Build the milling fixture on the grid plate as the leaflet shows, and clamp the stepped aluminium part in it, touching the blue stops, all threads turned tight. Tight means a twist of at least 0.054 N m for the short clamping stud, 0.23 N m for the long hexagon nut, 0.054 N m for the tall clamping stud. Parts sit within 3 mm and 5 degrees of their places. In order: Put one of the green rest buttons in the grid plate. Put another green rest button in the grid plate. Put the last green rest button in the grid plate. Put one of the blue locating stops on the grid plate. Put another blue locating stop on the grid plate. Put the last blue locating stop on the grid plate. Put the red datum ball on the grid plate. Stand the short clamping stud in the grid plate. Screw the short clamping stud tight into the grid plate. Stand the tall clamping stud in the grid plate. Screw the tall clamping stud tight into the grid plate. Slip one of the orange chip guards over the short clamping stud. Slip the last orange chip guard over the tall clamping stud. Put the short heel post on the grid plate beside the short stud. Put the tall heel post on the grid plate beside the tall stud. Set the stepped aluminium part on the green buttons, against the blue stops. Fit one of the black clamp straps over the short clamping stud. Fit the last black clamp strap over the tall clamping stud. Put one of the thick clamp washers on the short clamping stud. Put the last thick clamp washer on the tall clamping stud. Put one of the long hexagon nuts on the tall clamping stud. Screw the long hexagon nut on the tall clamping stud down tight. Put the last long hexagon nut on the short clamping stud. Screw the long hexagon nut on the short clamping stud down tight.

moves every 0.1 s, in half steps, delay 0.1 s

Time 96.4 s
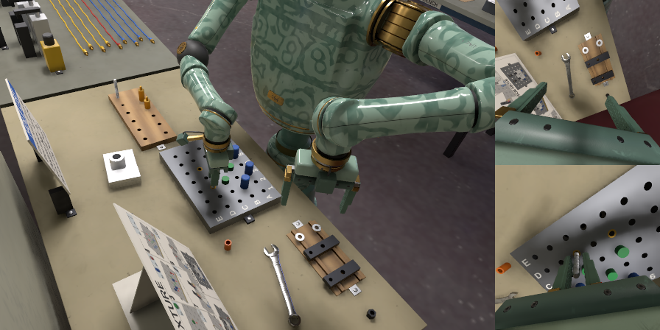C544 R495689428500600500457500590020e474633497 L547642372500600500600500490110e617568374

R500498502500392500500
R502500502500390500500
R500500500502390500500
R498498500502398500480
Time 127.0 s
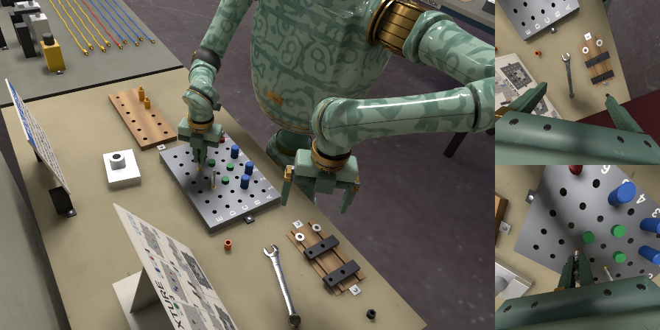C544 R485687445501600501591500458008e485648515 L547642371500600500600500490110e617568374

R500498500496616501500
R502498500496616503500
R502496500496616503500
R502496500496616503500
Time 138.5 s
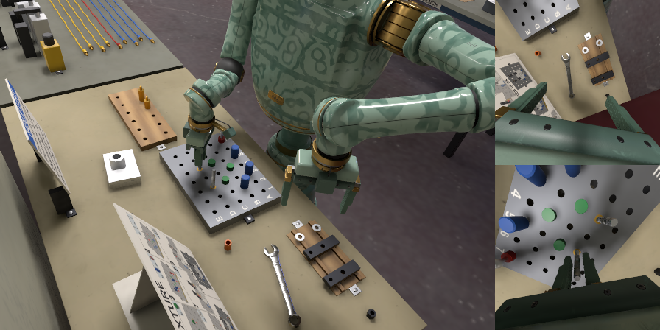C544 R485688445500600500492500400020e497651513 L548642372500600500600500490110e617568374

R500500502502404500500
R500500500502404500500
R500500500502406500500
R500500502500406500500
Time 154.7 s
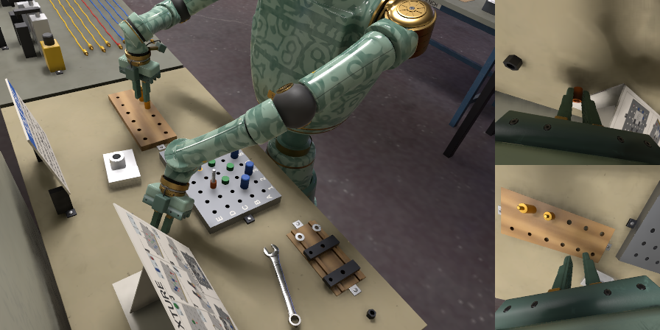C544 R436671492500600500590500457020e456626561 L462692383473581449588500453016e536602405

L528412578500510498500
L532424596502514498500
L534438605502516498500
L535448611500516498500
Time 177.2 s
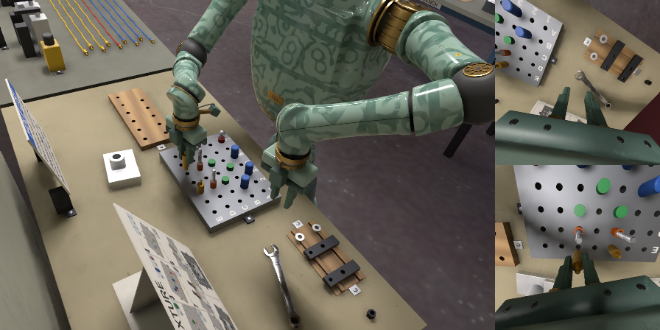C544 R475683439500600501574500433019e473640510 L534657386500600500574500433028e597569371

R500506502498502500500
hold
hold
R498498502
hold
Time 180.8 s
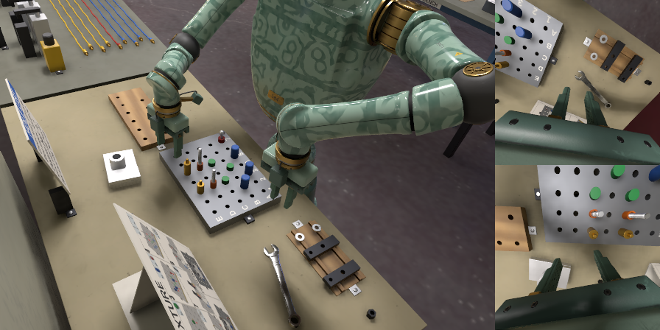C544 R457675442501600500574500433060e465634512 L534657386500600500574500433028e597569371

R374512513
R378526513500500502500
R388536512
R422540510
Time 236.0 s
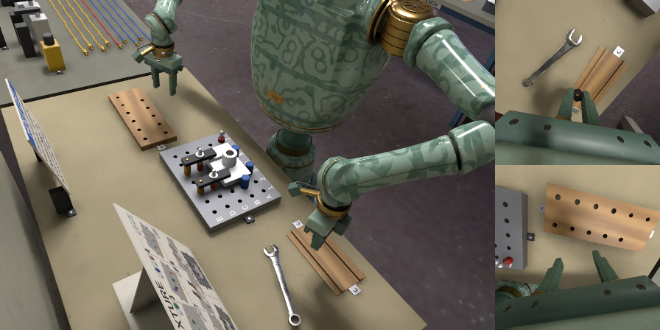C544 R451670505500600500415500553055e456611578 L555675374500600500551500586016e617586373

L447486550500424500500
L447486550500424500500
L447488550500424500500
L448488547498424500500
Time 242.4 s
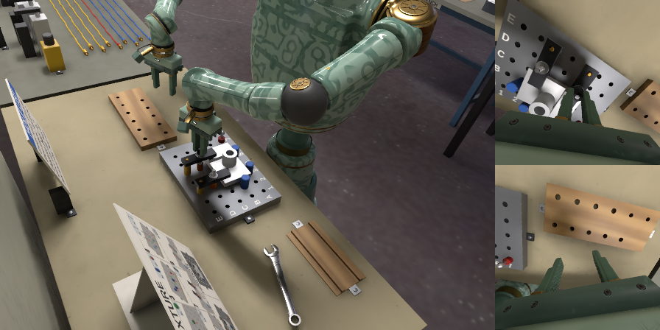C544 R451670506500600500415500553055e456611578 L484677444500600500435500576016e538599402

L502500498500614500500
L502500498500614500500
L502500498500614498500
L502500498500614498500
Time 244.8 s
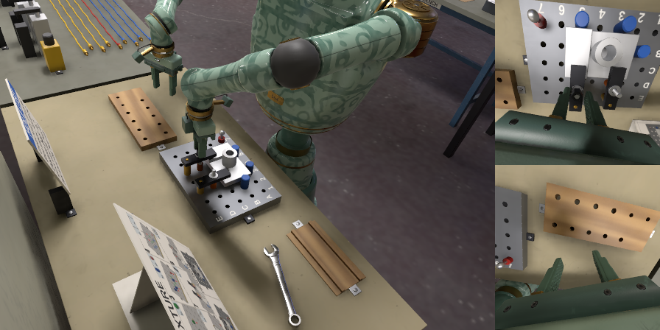C544 R451670506500600500415500553055e456611578 L484677444500600500560500420027e531583406

L502500502500384500500
L500500502498384500500
L500500500498384500500
L500500500500384500500
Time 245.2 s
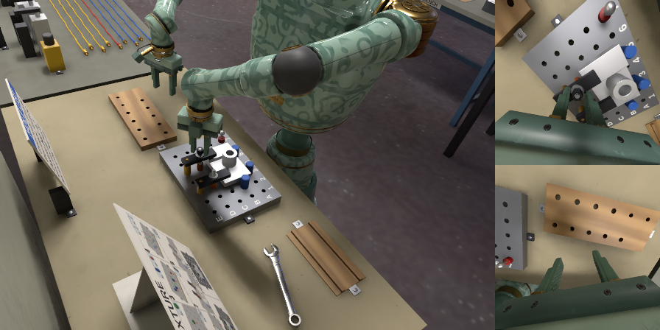C544 R451670506500600500415500553055e456611578 L484677444500600500600500496027e532586405

L500500500500384500500
L500498500498384500500
L502498500498384500500
L502500502498384502500
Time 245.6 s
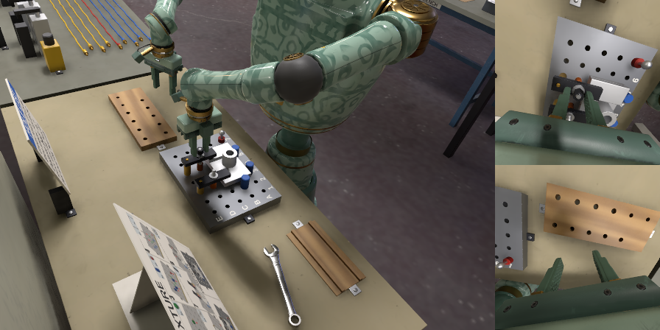C544 R451670506500600500415500553055e456611578 L484677444501600500567500575027e534590403

L502500502498384502500
L500500500498384500500e513526493
L500500500500384500500
L500500500498384500500
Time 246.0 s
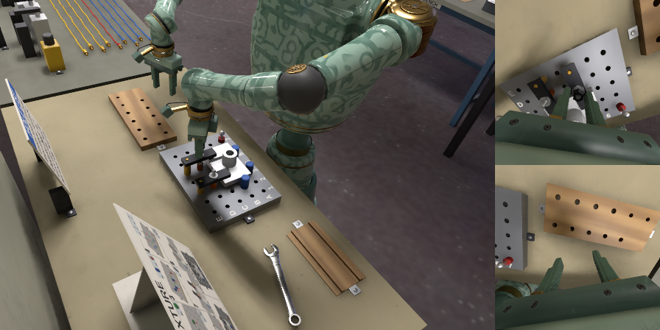C544 R451670506500600500415500553055e456611578 L484677444500600500484500599027e536595402

L500500500498384500500
L500500502498384500500
L502500502498384500500
L502500500498384502500
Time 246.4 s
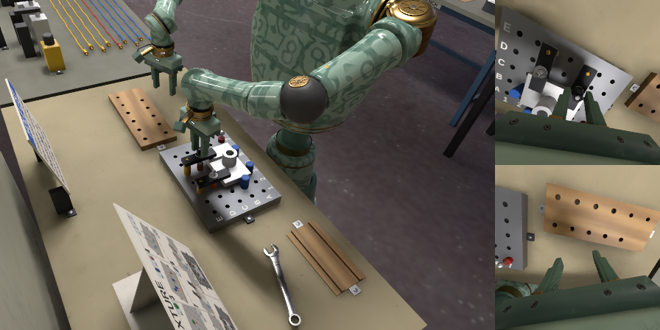C544 R451670506500600500415500553055e456611578 L484677444500600500414500550027e538601402

L500500500500384502500
L500500502500384500500
L500500502498384500500
L500498502498392500500
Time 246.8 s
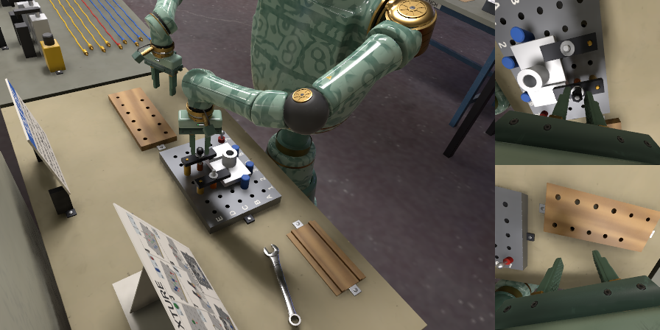C544 R451670506500600500415500553055e456611578 L484677444500600500410500456027e541607402

L502498500500432500500
L502500500500476500481
L500500500500496500500
hold
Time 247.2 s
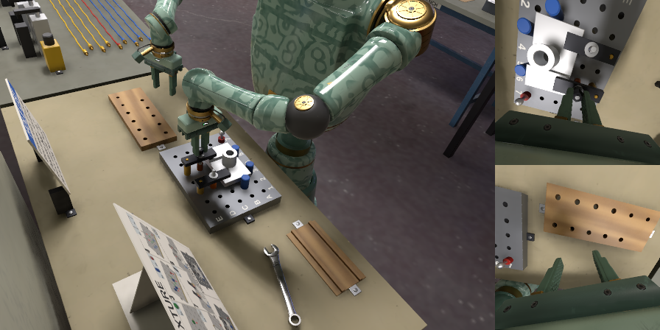C544 R451670506500600500415500553055e456611578 L484677444500600500422500438016e542610402

L500500500500500500500
hold
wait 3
L500500500500548500500
L500500500500598500500
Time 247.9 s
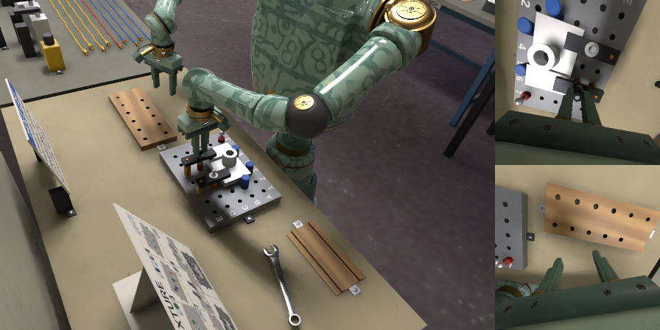C544 R451670506500600500415500553055e456611578 L484677444500600500413500450016e541609402

L500500500500614500500
L500500500502616500500
L500500500502616500500
L502500500500616500500
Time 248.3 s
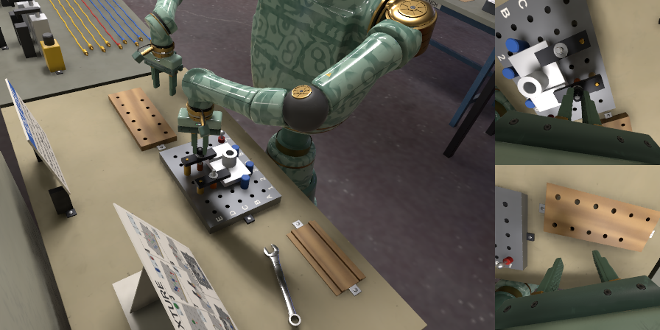C544 R451670506500600500415500553055e456611578 L484677444500600500403500525016e539602401

L502500500500616500500
L502500500500616498500
L502500498500616498500
L502500498500616498500
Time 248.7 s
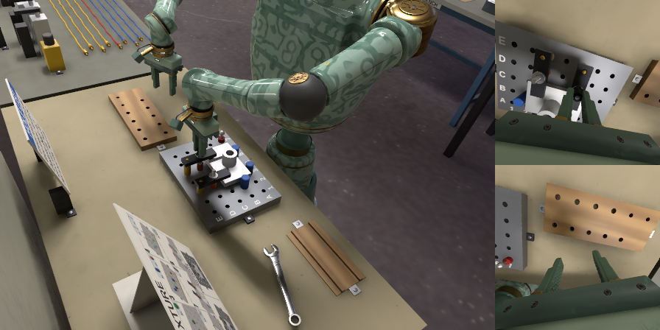C544 R451670506500600500415500553055e456611578 L484677444500600500458500591016e536596402

L502500498500616498500
L502500498500616498500
L502500498500616498500e493486506
L502500498500616498500
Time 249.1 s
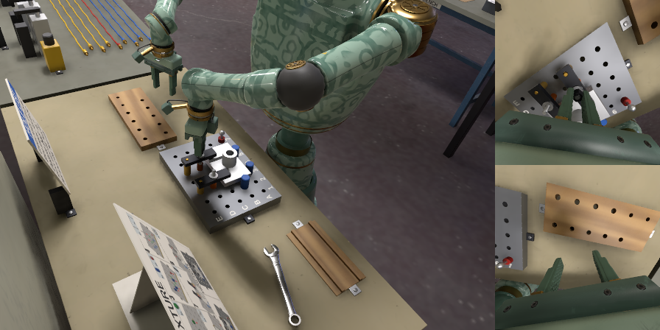C544 R451670506500600500415500553055e456611578 L484677445500600500543500590016e535591403

L502500498500616498500
L501500496500616498500
L501500496500616498500
L501500496500616498500
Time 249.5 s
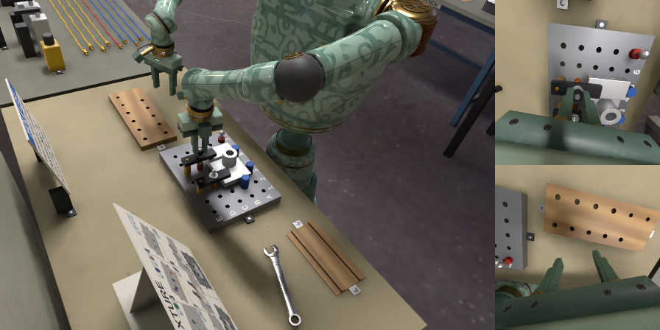C544 R451670506500600500415500553055e456611578 L484677445500600500599500513016e533587404

L501500496500616500500
L501500496500616500500
L501500496500616498500
L499500496500616498500
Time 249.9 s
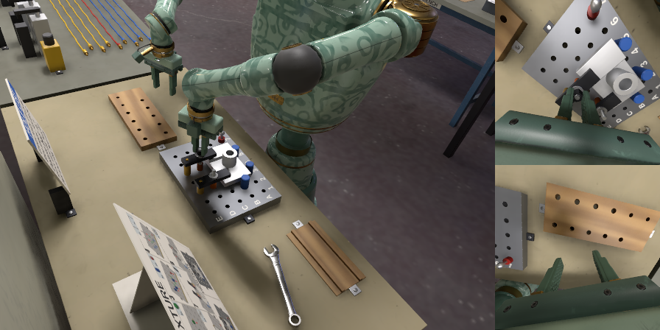C544 R451670506500600500415500553055e456611578 L484677445499600501580501440016e532584406

L499500496500616498500
L499500496500608500500
L499500496498566500500
L499500496498524500511
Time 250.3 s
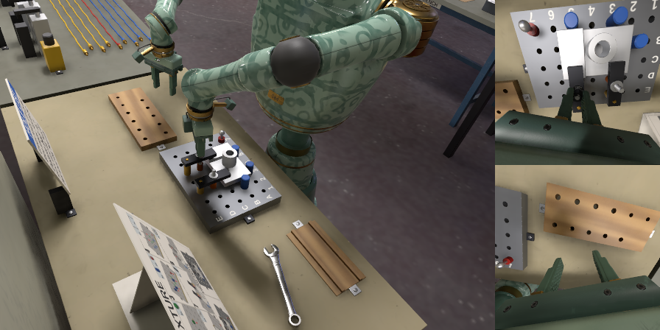C544 R451670506500600500415500553055e456611578 L484677445500600501511501401016e531582407

hold
L500500498500494500500
L500498502500452500500
L500498502498408500500
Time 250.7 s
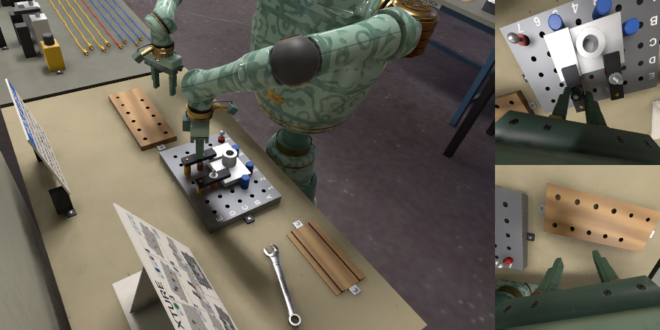C544 R451670505500600500415500553055e456611578 L484677444500600500521500402027e531582407

L502498500498388500500
L502500500500384500500
L502500502500384500500
L500500500500384500500
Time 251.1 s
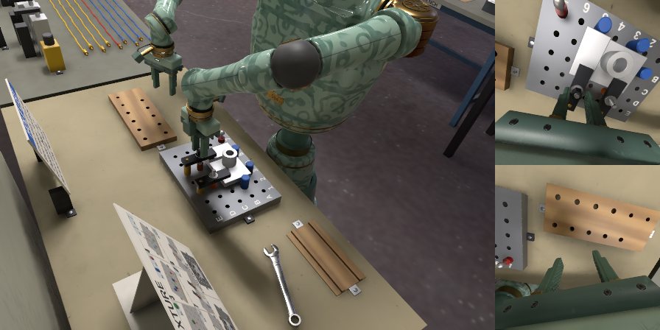C544 R451670505500600500415500553055e456611578 L484677444500600500583500444027e532584406

L500500500498384502500
L500500500498384500500e510522490
L500498502500384500500
L502500500500384500500
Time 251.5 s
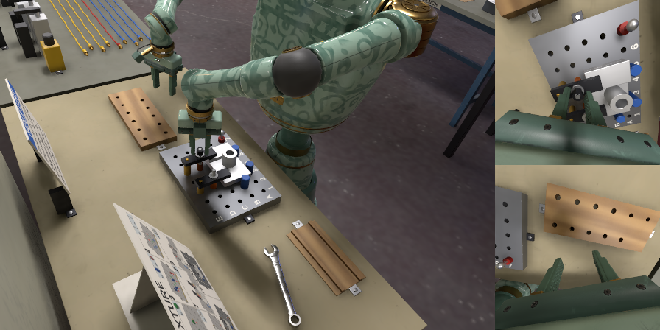C544 R451670506500600500415500553055e456611578 L484677444500600500596500528027e533589404

L500500502498384502500
L500500502498382500500
L502498500498384500500
L502500500498384500500
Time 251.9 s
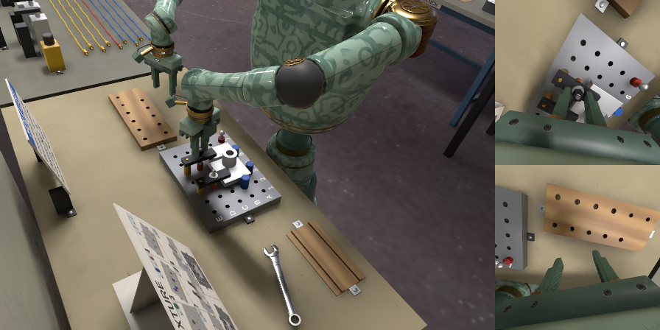C544 R451670506500600500415500553055e456611578 L484677444500600500539500592027e535593403

L500500500498384502500
L500500500498384502500
L500500500500384500500
L500500502500384500500
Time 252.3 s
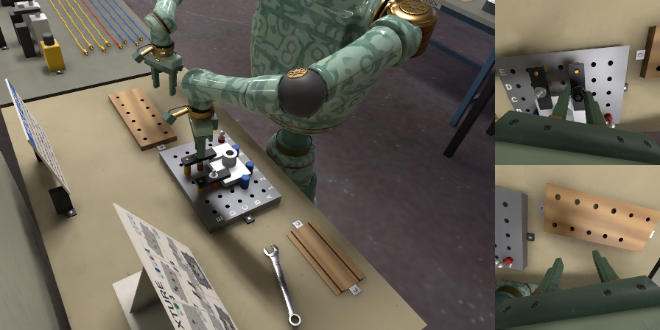C544 R451670506500600500415500553055e456611578 L484677444500600500453500588027e537598402

L500500502498384500500
L500500502498384500500
L502500500498384500500
L502500500498384500500
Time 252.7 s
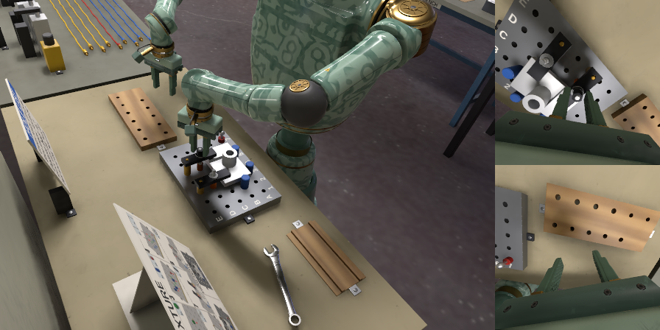C544 R451670506500600500415500553055e456611578 L484677444500600500402500520027e539604402

L500500500500384500500
L500500500500394500500
L502500502498434500500
L502498502498476500481
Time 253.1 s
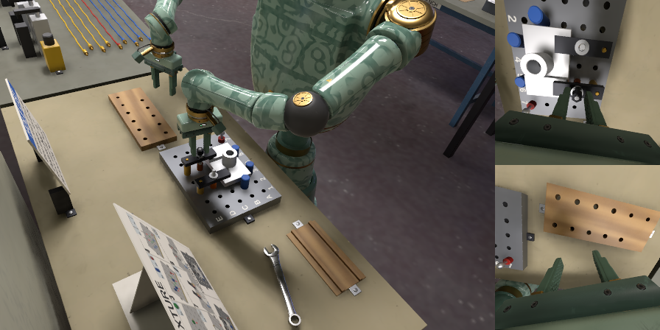C544 R451670505500600500415500553055e456611578 L484677444500600500418500443027e541609402

hold
L500500500500498500500
L500500500
hold
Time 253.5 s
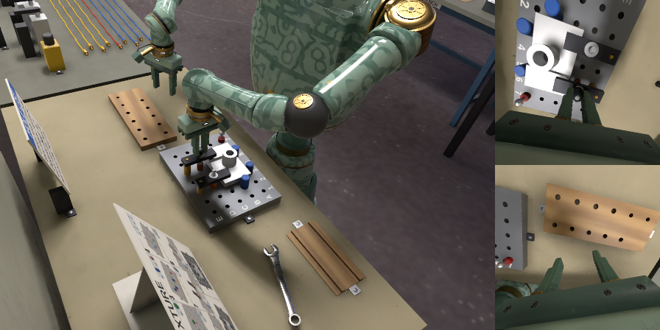C544 R451670506500600500415500553055e456611578 L484677444500600500422500438016e541609402

hold
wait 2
L500500500500550500500
L500500500502598500500
L500500500502614500500
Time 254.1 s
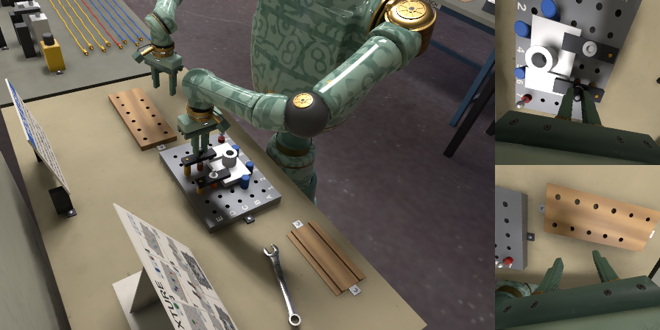C544 R451670506500600500415500553055e456611578 L484677444500600500408500460016e540606402

L500500500502616500500
L500500500500618500500
L502500500500616500500
L502500500500616500500
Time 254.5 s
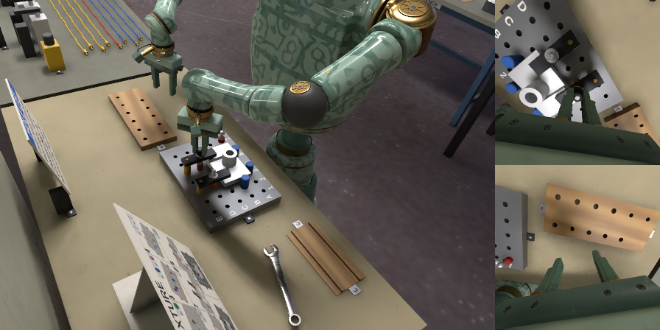C544 R451670506500600500415500553055e456611578 L484677444500600500411500546016e538600402

L502500500500616498500
L502500498500616498500
L502500498502616498500
L502500498500616498500
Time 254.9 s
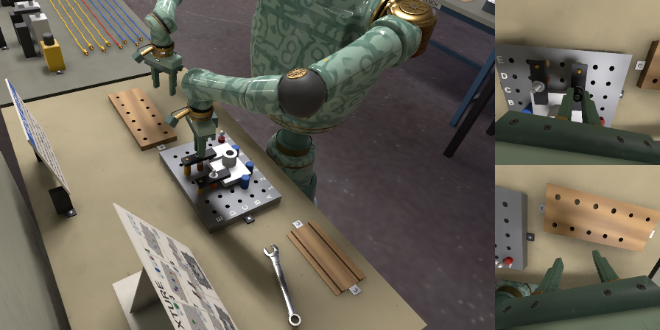C544 R451670506500600500415500553055e456611578 L484677444500600500479500598016e536594402

L502500498500616500500
L502500498500616498500
L502500498500616498500e491486508
L502500498500616498500
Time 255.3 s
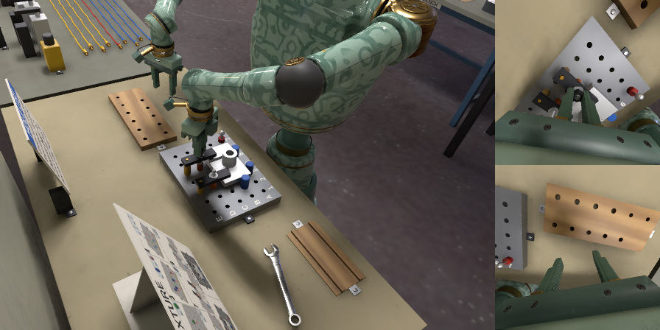C544 R451670506500600500415500553055e456611578 L484677445500600500571500571016e534590404

L501500496500616500500
L501500496500616498500
L501500496500616498500
L501500496500616498500
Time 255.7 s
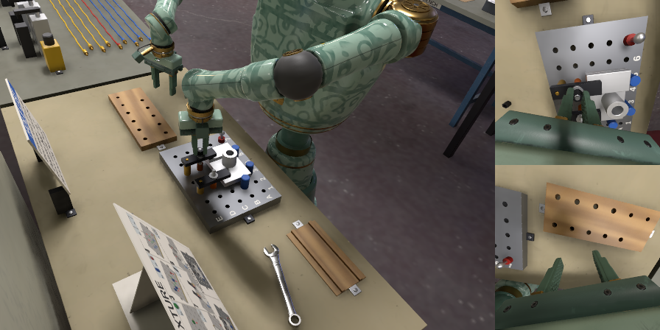C544 R451670506500600500415500553055e456611578 L484678445500600500599500490016e532586405

L501500496500616498500
L501500496500616498500
L499500496500618500500
L499498496500616500500
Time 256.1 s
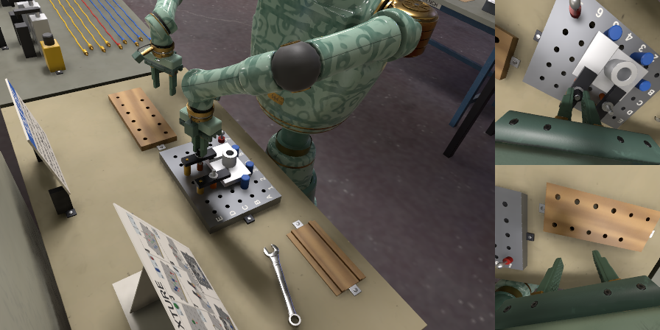C544 R451670506500600500415500553055e456611578 L484678445500600501564501423016e531583406

L499498496500608498500
L499498496498568498500
L499498496498524500511
hold
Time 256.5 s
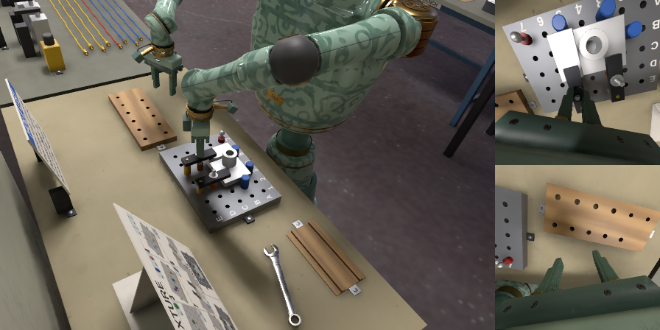C544 R451670506500600500415500553055e456611578 L484678445500600500506500400021e530581407

L500500500500494500500
L500500502500454500500
L500498502500408500500
L502498500498386500500
